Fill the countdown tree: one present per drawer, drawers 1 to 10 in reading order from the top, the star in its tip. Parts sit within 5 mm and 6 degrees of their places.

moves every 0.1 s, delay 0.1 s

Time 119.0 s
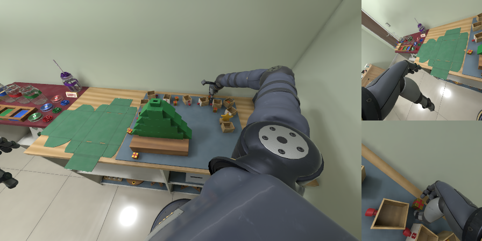C550 R557644430500600500504500600024t515519624i515574625m506543574r490540566l478539560e581556340 L397570277500600500566500425096t515512623i521394624m504394625r487393622l472396602e372532188 E458550

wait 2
Rt500508500i500493500
Rt500512500i500489500
Rt500511500i500489500
Rt500501500i500499500l501500499
Rt501504499i501496499m500500498r500500498l501500498
Rt501505498i501495498m500500497r500500497l501500497
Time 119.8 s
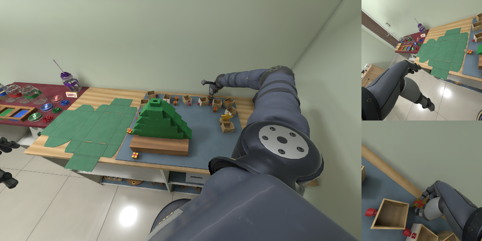C550 R557644430500600500504500600013t515527624i515567625m506543574r490540566l479539560e581556340 L397570277500600500566500425096t515512623i521394624m504394625r487393622l472396602e372532188 E458550

R500498500t501507498i501493498m500500497r500500497
R500495499t500506499m500500497r500500497l500500497
R500491499500499500500m500500497r500500497
R500486499500496500500m500500497r500500497l500500498
R501484498501492500500m500500497r500500497l500501498
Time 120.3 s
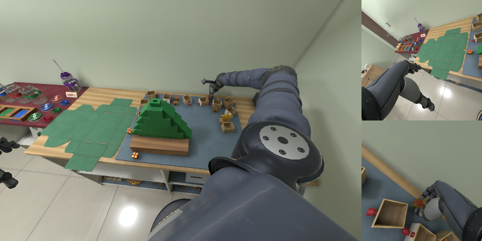C550 R557640429500600500501500600011t515528624i516565625m507544569r490540561l479539555e583555338 L397570277500600500566500425096t515512623i521394624m504394625r487393622l472396602e372532188 E458550

R501485496501488500500
R502488495500485500500m500500497r500501498l500501498
R502490495499483500500
R503490495500482500500
R503491495500482500500m500501499r500501499l500501499
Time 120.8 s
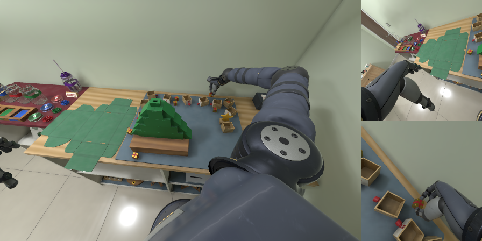C550 R558634427500600500473500596011t515528624i516565625m507544565r490541559l478541553e588554334 L397570277500600500566500425096t515512623i521394624m504394625r487393622l472396602e372532188 E458550

R503491495500482500500
R503491494500481500500
R503492493500480500500
R503492492500479500500
R504492491500477500500
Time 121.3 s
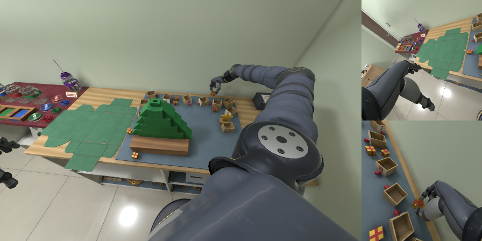C550 R559629424500600500441500581012t515528624i516565625m507545564r490541558l478542552e590554333 L397570277500600500566500425096t515512623i521394624m504394625r487393622l472396602e372532188 E458550

R505492490500474499500
R505493489500472500500
R505495486500470500500
R507499483500470500500
R509504481500472500500
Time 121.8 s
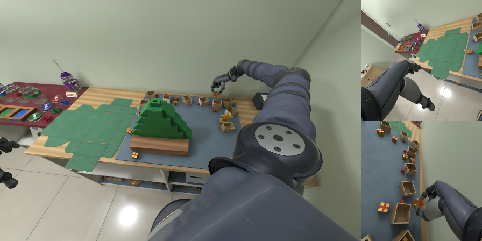C550 R562626417500600500409500541012t515528624i516565625m507545564r490541558l478542552e588555335 L397570277500600500566500425096t515512623i521394624m504394625r487393622l472396602e372532188 E458550

R509508482500477500500
R507509485500485500500
R504507490500492500500
hold
R501501499
